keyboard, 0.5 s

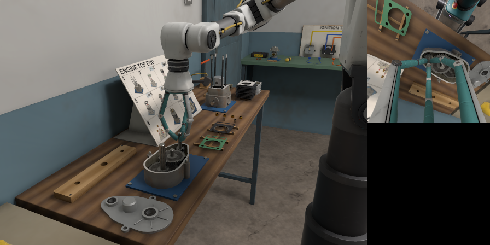R -18 363 795, 0 100 0, -44 0 -90, 7, tips 0 -10 198, 9 5 198, -8 5 198. Base. Camera 451, -1 37 93, 100 1 0

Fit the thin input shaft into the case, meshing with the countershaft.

> z9 thumb 0 -10 1 index 13 8 3 middle -12 7 3
